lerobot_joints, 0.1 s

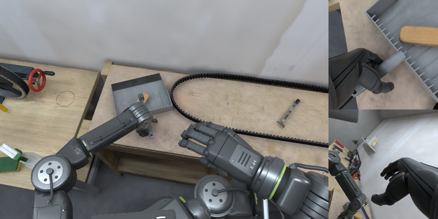R joints 79 125 15 136 144 -66 32, 166 -200 1366, 59 17 -79, 73 30 61, 47, tips 13 9 104, 18 69 106, 4 69 105, -11 70 102, -23 71 92. L joints 90 -17 -99 71 86 -75 161, 426 -246 941, -8 -65 -75, -32 -70 64, 36, tips 13 -15 105, 18 -64 105, 3 -63 105, -10 -64 102, -23 -66 92. Torso joints 724. Camera 108 -89 1755, 37 -26 -89, -58 -81 0
{"right_j1.pos": 79.2, "right_j2.pos": 125.5, "right_j3.pos": 15.4, "right_j4.pos": 135.6, "right_j5.pos": 143.7, "right_j6.pos": -65.9, "right_j7.pos": 32.3, "right_grip.pos": 58, "right_thumb_x.pos": 12.7, "right_thumb_y.pos": 9.4, "right_thumb_z.pos": 104.1, "right_index_x.pos": 17.7, "right_index_y.pos": 68.8, "right_index_z.pos": 105.6, "right_middle_x.pos": 3.8, "right_middle_y.pos": 69.0, "right_middle_z.pos": 105.3, "right_ring_x.pos": -10.5, "right_ring_y.pos": 69.8, "right_ring_z.pos": 102.1, "right_little_x.pos": -23.1, "right_little_y.pos": 71.5, "right_little_z.pos": 91.6, "left_j1.pos": 89.8, "left_j2.pos": -17.0, "left_j3.pos": -99.3, "left_j4.pos": 70.7, "left_j5.pos": 85.7, "left_j6.pos": -75.2, "left_j7.pos": 161.4, "left_grip.pos": 45, "left_thumb_x.pos": 12.8, "left_thumb_y.pos": -15.0, "left_thumb_z.pos": 104.6, "left_index_x.pos": 17.7, "left_index_y.pos": -63.7, "left_index_z.pos": 104.9, "left_middle_x.pos": 3.4, "left_middle_y.pos": -63.4, "left_middle_z.pos": 105.0, "left_ring_x.pos": -10.4, "left_ring_y.pos": -64.4, "left_ring_z.pos": 102.3, "left_little_x.pos": -23.1, "left_little_y.pos": -65.8, "left_little_z.pos": 91.6, "t1.pos": 723.9}

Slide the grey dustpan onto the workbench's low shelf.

{"right_j1.pos": 79.2, "right_j2.pos": 125.5, "right_j3.pos": 15.4, "right_j4.pos": 135.6, "right_j5.pos": 143.7, "right_j6.pos": -65.8, "right_j7.pos": 32.3, "right_grip.pos": 58, "right_thumb_x.pos": 12.7, "right_thumb_y.pos": 10.2, "right_thumb_z.pos": 104.1, "right_index_x.pos": 17.7, "right_index_y.pos": 68.5, "right_index_z.pos": 105.5, "right_middle_x.pos": 3.8, "right_middle_y.pos": 68.3, "right_middle_z.pos": 105.2, "right_ring_x.pos": -10.5, "right_ring_y.pos": 69.3, "right_ring_z.pos": 102.1, "right_little_x.pos": -23.2, "right_little_y.pos": 71.1, "right_little_z.pos": 91.4, "left_j1.pos": 89.4, "left_j2.pos": -17.2, "left_j3.pos": -98.9, "left_j4.pos": 70.4, "left_j5.pos": 85.2, "left_j6.pos": -75.6, "left_j7.pos": 161.4, "left_grip.pos": 45, "left_thumb_x.pos": 13.0, "left_thumb_y.pos": -14.8, "left_thumb_z.pos": 103.8, "left_index_x.pos": 17.6, "left_index_y.pos": -63.9, "left_index_z.pos": 105.0, "left_middle_x.pos": 3.4, "left_middle_y.pos": -63.4, "left_middle_z.pos": 105.1, "left_ring_x.pos": -10.4, "left_ring_y.pos": -64.2, "left_ring_z.pos": 102.2, "left_little_x.pos": -23.0, "left_little_y.pos": -65.6, "left_little_z.pos": 91.6, "t1.pos": 723.7}
